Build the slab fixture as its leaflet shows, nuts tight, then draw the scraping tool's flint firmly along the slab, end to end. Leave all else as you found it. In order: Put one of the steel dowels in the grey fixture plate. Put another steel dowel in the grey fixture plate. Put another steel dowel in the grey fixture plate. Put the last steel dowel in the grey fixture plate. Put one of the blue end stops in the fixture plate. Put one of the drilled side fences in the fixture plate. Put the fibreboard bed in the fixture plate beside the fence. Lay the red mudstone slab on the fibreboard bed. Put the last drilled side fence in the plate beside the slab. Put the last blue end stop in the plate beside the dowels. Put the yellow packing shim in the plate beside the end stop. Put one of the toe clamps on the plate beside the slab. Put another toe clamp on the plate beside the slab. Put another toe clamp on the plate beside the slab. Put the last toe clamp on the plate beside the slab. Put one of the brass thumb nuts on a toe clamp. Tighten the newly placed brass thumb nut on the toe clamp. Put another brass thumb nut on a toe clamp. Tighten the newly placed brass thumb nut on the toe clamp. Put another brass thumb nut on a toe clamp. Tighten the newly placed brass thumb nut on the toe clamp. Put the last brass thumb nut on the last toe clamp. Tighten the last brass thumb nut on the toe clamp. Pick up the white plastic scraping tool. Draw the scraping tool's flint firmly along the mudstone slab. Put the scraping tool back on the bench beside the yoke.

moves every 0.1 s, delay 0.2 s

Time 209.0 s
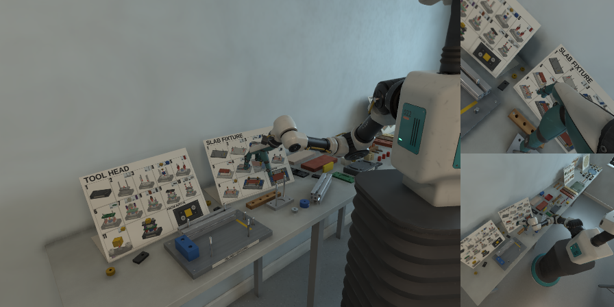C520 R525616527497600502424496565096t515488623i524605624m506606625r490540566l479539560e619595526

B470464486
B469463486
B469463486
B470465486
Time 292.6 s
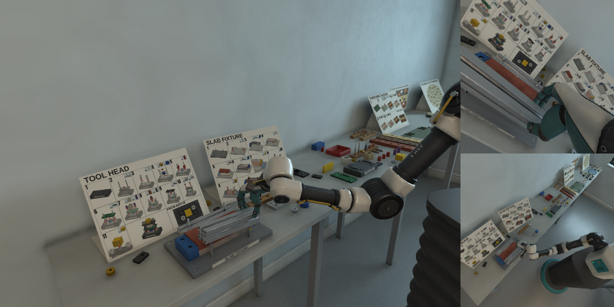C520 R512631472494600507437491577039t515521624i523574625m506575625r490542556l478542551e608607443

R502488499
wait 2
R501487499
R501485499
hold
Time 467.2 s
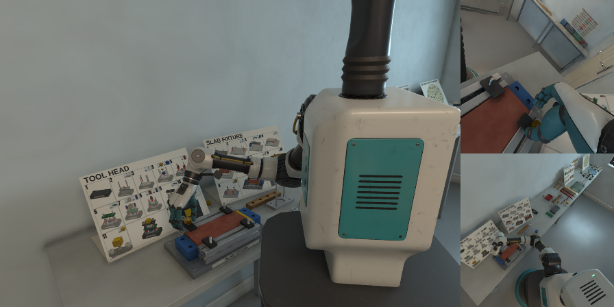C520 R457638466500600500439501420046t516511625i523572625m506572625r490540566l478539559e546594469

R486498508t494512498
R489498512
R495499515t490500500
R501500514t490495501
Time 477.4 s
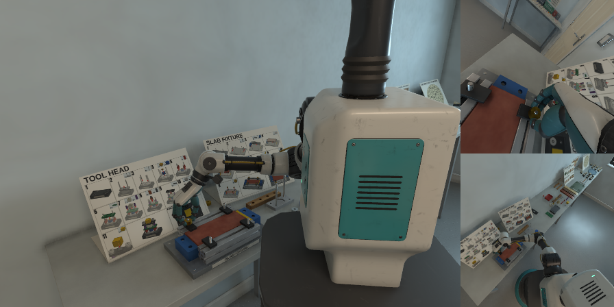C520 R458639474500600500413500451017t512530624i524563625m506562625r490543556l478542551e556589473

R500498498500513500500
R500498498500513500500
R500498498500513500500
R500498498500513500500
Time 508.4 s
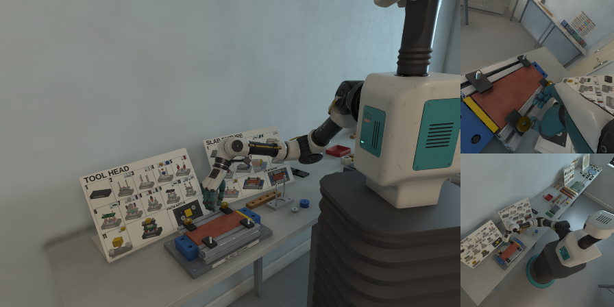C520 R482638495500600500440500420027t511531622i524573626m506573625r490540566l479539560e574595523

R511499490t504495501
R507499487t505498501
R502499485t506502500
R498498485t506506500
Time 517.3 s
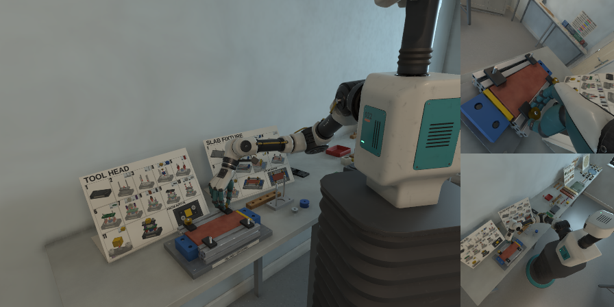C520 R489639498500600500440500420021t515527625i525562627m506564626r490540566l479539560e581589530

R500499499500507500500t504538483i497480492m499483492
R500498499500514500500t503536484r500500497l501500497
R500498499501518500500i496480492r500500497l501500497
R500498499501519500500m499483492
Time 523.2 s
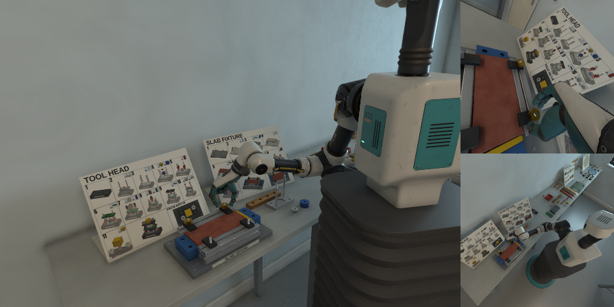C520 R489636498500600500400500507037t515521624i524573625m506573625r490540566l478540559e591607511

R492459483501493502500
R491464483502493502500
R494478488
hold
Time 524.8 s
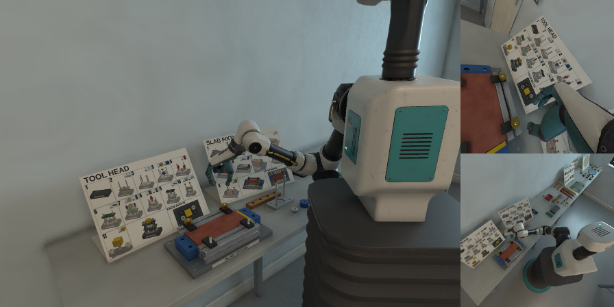C520 R487617501498600503402497520037t515520624i524573625m506573625r490540566l479539560e583606501

hold
hold
hold
hold
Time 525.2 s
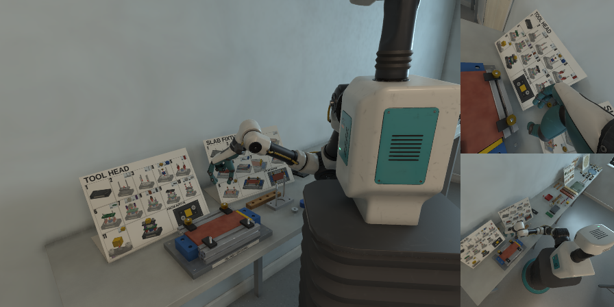C520 R488617504498600503403497524037t515520624i524573625m506573625r490540566l479539560e585604500

hold
hold
hold
hold
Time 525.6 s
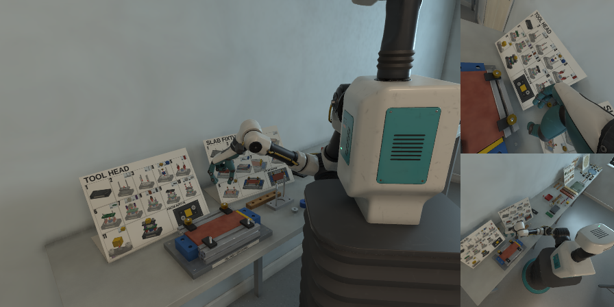C520 R488616503498600503403497524037t515520624i524573625m506573625r490540566l479539560e584605498

hold
hold
R498494511501508501500
R497489523501515502500
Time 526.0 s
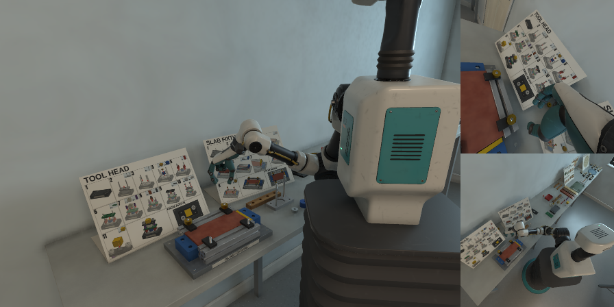C520 R488617504498600503403497524037t515520624i524573625m506573625r490540566l479539560e584605499

R497487530502519503500
R497488528502517503500
R498492518501511502500
hold
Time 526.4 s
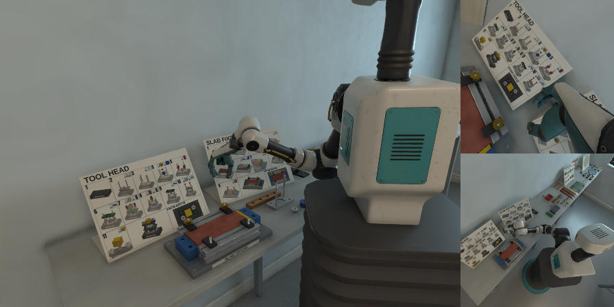C520 R487613513495600505409494542037t515520624i524573625m506573625r490540566l479539560e583603502

hold
hold
hold
hold
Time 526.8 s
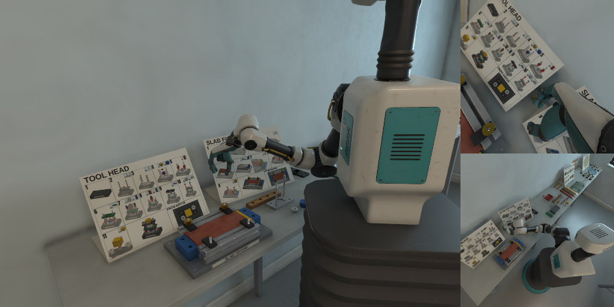C520 R486612516495600505412493548037t515520624i524573625m506573625r490540566l479539560e583601504

R499499498
hold
hold
hold
R491506509501501499500
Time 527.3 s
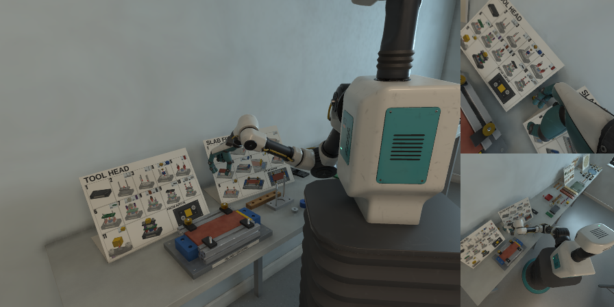C520 R486612516495600505412493548037t515520624i524573625m506573625r490540566l479539560e582602503

R484513519
R479519526501501498500
R479520527
R478521528502500499500
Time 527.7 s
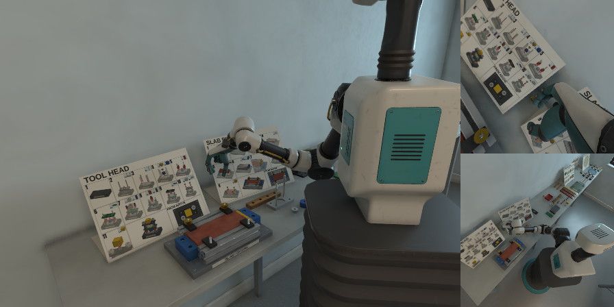C520 R481617522496600506413494548037t515520624i524573625m506573625r490540566l479539560e577603501

R479520527502500499500
R480521526503500498500
R480522526503500498500
R480524525503500498500
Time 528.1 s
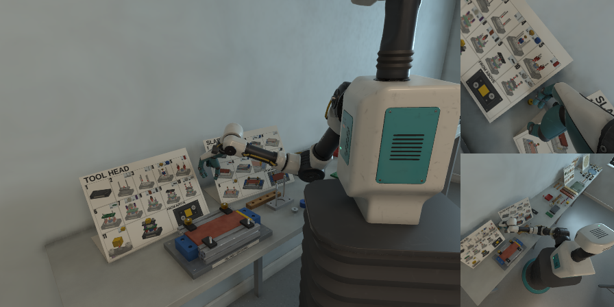C520 R473624532498600508413495548037t515520624i524573625m506573625r490540566l479539560e571603499

R480524525503500498500
R481524524503500497500
R481525523504500497500
R481525522504500497500
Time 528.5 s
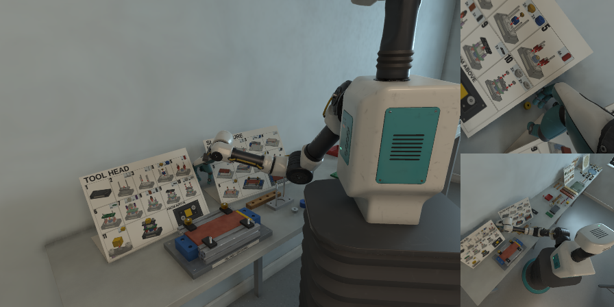C520 R465634542502599511412496548037t515520624i524573625m506573625r490540566l479539560e560603496

R481524520504500497500
R484519517504501497500
R488515512504501498500
R494507506
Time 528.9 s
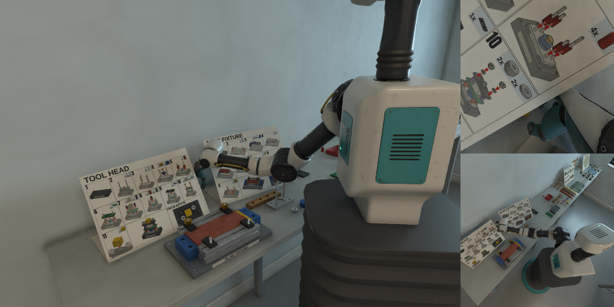C520 R456646551507599515412499548037t515520624i524573625m506573625r490540566l479539560e543596491

hold
R501498499501500500500
hold
hold
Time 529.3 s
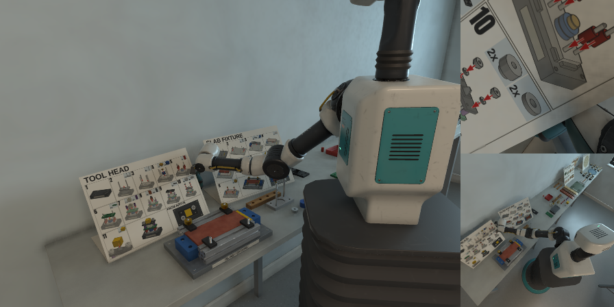C520 R454648553508598518412498548037t515520624i524573625m506573625r490540566l479539560e539594490

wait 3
R502497499
hold
R502497499
hold
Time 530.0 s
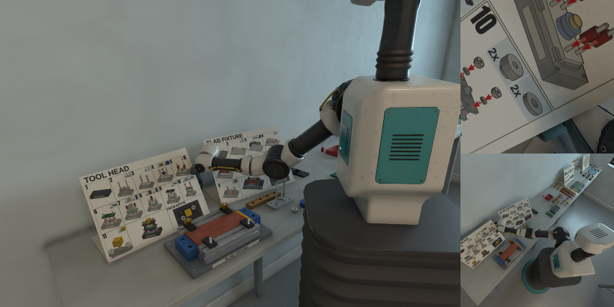C520 R454648553508598518412498548037t515520624i524573625m506573625r490540566l479539560e539594490

hold
R501499499
R501501499500499500500
R501503498
R501504498500498501500
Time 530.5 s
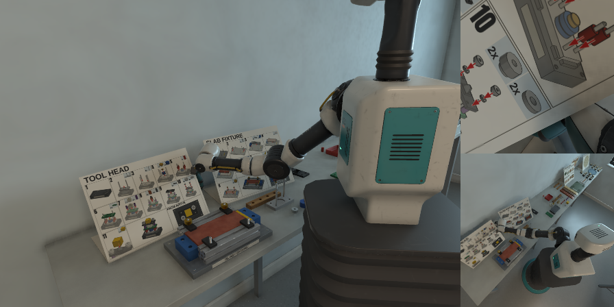C520 R454648553508598518412498548037t515520624i524573625m506573625r490540566l479539560e539594490

R501504498501498501500
R501504499
R501505498501499500500
R501504498
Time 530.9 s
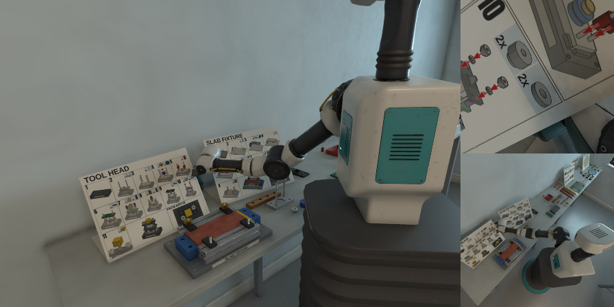C520 R454650553507598519411497546037t515520624i524573625m506573625r490540566l479539560e540595490

R501504498501498500500
R501504498
R501505498
R501504499
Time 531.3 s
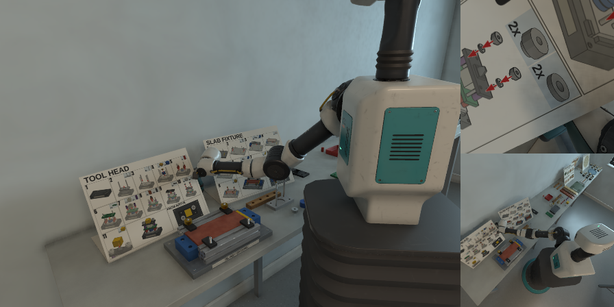C520 R454653553507598520410497544037t515520624i524573625m506573625r490540566l479539560e539595490

R501504499
R501503499
R501503499
R501504498
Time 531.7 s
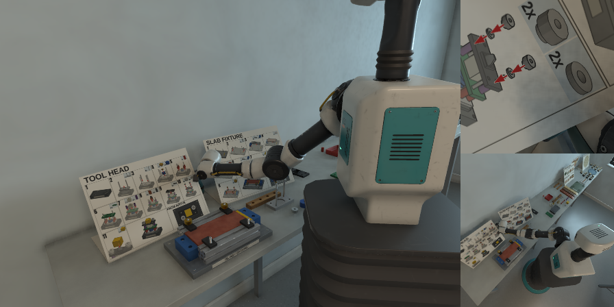C520 R454656553507598520410497544037t515520624i524573625m506573625r490540566l479539560e539594489

R501503498
hold
hold
hold
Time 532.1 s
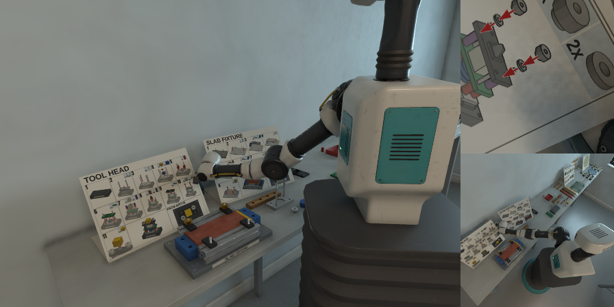C520 R454658553507598520410497544037t515520624i524573625m506573625r490540566l479539560e538594489

Rt500504500i500495500m500495500
hold
Ri500495500m500495500
Rt500503501i500495500m500495500
Rt500503501i500495500m500495500
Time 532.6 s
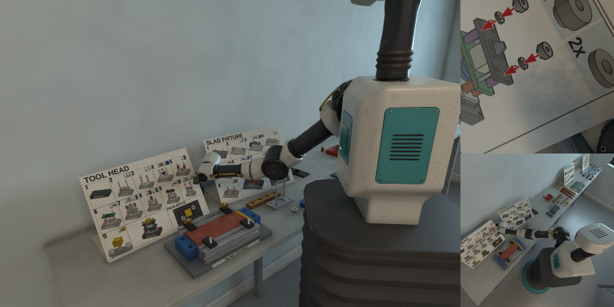C520 R454658553507598520410497544030t515524624i524568625m506568625r490540566l479539560e538594489

Rt500504500i500495500m500495500
Rt500506500i500495500m500495500
Rt500502500i500499500m500499500
Rt501507499i499497499m500498499r500500499l500500499
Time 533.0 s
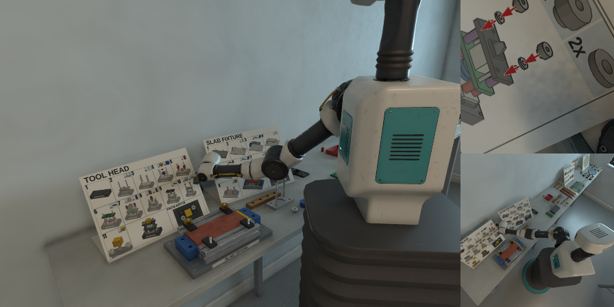C520 R454658553507598520410497544022t515526625i524563626m506563626r490540566l479539560e538594489

R501498499t501513496i499495498m500495497r500500497l500500497
Rt502516495i499493497m500493496l501500497
Rm500493497r500500497
Rt501515496i499491498m499493498r500500497l501501497
hold
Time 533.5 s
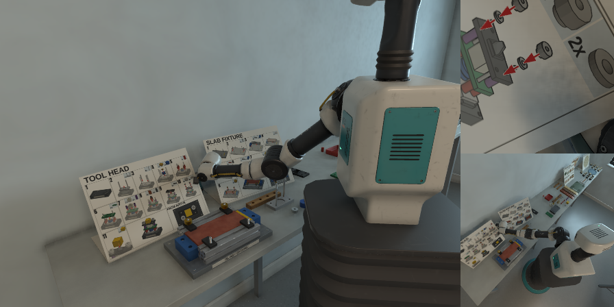C520 R454658553507598520410497544020t515528624i524563625m507562625r490540564l479539557e538594489

Rr500500497
Rm500493497r500500497l500500498
hold
Rr500501497l500500498
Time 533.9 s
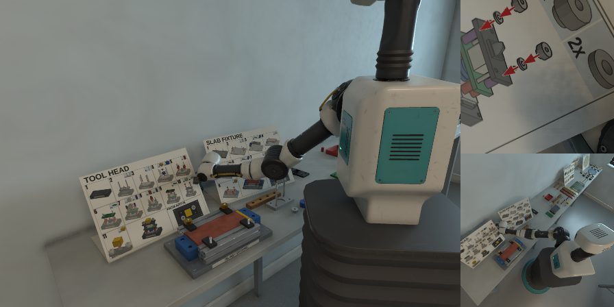C520 R454658553507598520410497544019t515528624i524563626m506562625r490540560l479540554e538594489

hold
R501496498
R501485499r500501499l500501499
R502473498500500501500
R507462493499500502500
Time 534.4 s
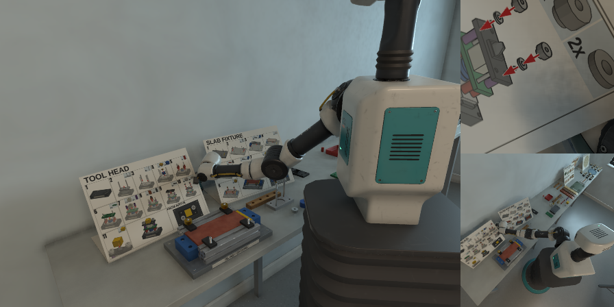C520 R454658553507598520410497544019t515528624i524563626m506562625r490541557l479540552e538594489

R515460486497501503500r499501499l500501499
R521461479495502504500
R525463474494502504500
R526465470494502504500
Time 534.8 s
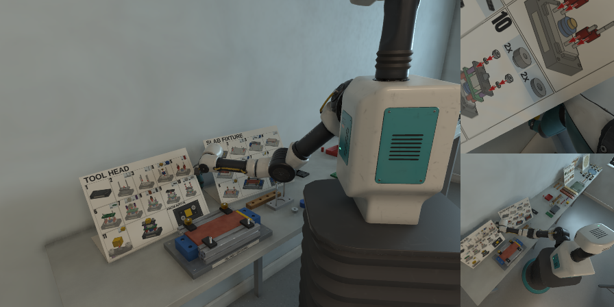C520 R458644550504598518411495545019t515528624i524563626m506562625r490542556l478541551e550600493

R525465469495501504500
R525467468496500503500
R525468467496500502500
R525470466497499502500
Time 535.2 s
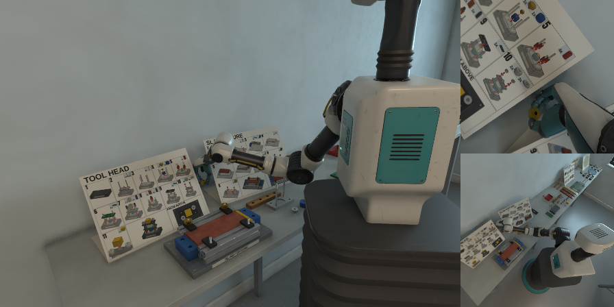C520 R467632540499599511412494547019t515528624i524563626m506562625r490542556l478542551e562603496

R523472467498498502500
R515479474499493500500
R504488483500487499500
R496494490501484498500
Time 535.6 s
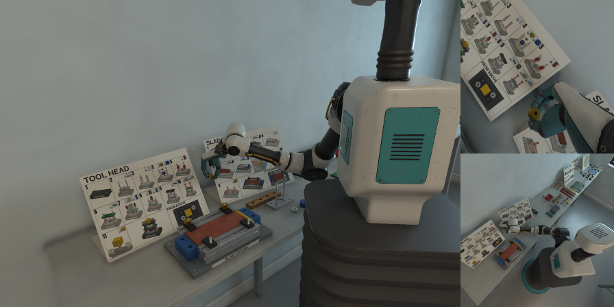C520 R477621528495600508412492546019t515528624i524563626m506562625r490542556l478542551e575603501

R494496492502484498500
R494495492502483499500
R494494492502483499500
R495494492503483499500
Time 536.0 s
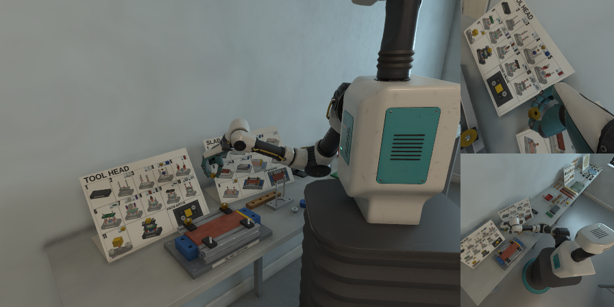C520 R478618523496600509404493529019t515528624i524563626m506562625r490542556l478542551e577601504

R495495492503484499500
R497496494502489500500
hold
Ri498491497r500501500
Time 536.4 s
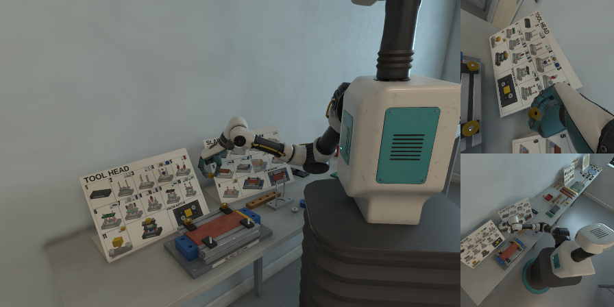C520 R476616520495599512400494506019t515528624i524563626m506562625r490542556l478542551e576598507

hold
hold
hold
R500499498
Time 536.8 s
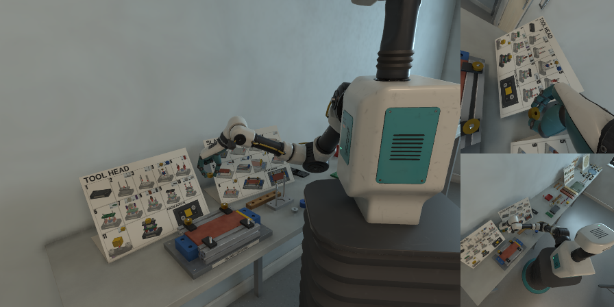C520 R475616520494599512400494502019t515528624i523563626m506562625r490543556l478542550e576598507

R499499498
hold
R499499499
R500499499
hold
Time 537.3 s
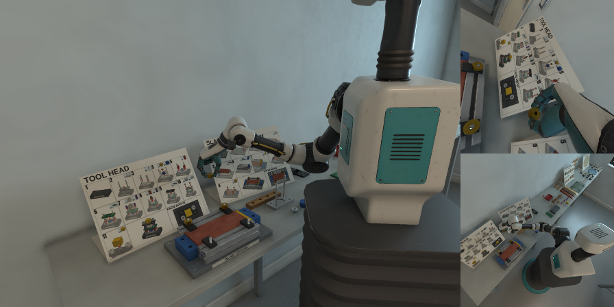C520 R475616519494599512400494502019t515528624i523563626m506562625r490543556l478542550e576598507

hold
B498501500
B492506500
B483512500
R503496496500500500500 B473519499
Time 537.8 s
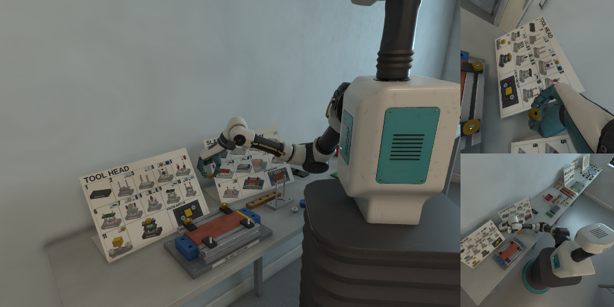C520 R475617519494599512400494502019t515528624i523563626m506562625r490543556l478542550e576598507

R504495495 B463525499
B456530499
B451533499
B449535498
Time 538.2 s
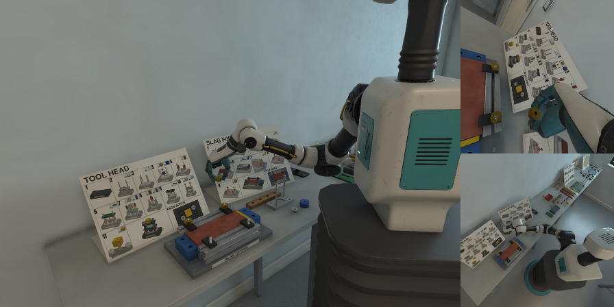C520 R489616507495599512400494502019t515528624i523563626m506562625r490543556l478542550e591598495

B449535498
B450534498
B454531499
B461527499
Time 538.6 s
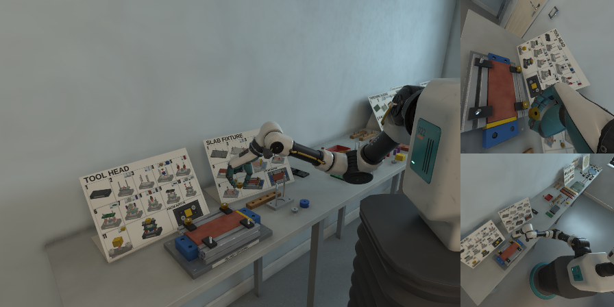C520 R506616493494599512400494502019t515528624i523563626m506562625r490543556l478542550e604598482

B467523499
B476516499
B486509500
hold
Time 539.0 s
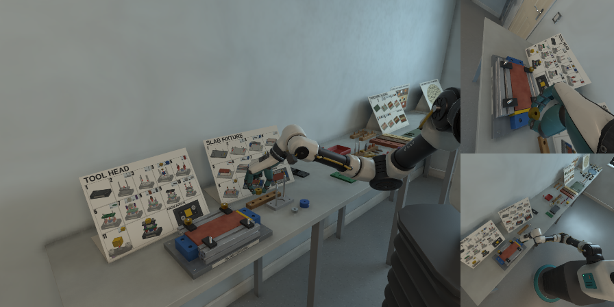C520 R521616480494599512400494503019t515528624i523563626m506562625r490543556l478542550e620598468

hold
hold
hold
hold
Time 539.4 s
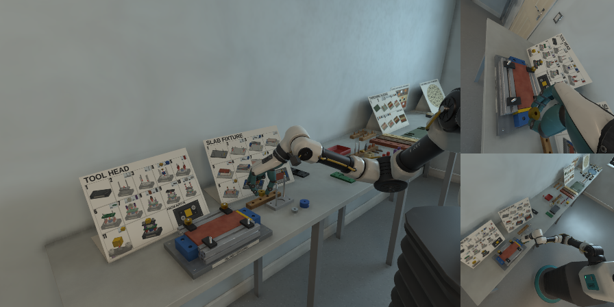C520 R522617480495599511400494503019t515528624i523563626m506562625r490543556l478542550e623598465

hold
hold
hold
hold
